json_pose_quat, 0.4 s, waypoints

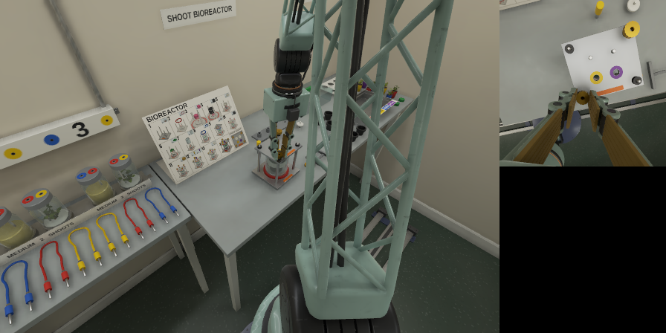R 448 -360 189, 0 0 -100, -34 -94 0, 25. Base. Camera 41 155 738, 54 -48 -69, -67 -74 0
{"arm": {"position": [0.448, -0.360, 0.189], "rotation": [0.001, 0.985, -0.175, 0.000], "gripper": 0.025}, "base": [0.000, 0.000, 0.000]}

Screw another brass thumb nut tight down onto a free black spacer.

{"arm": {"position": [0.449, -0.361, 0.188], "rotation": [0.001, 0.965, -0.264, 0.000], "gripper": 0.023}}
